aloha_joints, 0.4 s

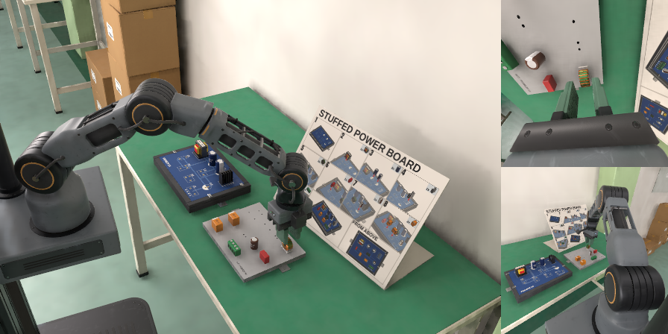R joints 27 52 70 0 57 55, 570 -264 870, 1 0 -100, 99 13 1, 26. Torso joints 478. Base. Camera 132 -1048 1703, 32 75 -58, 92 -38 1
[0.479, 0.910, 1.222, 0.007, 1.003, 0.955, 0.28, 0.478, 0.000, 0.000, 0.000]

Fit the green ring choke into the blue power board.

[0.473, 0.911, 1.231, 0.000, 0.986, 0.967, 0.28, 0.478, 0.000, 0.000, 0.000]
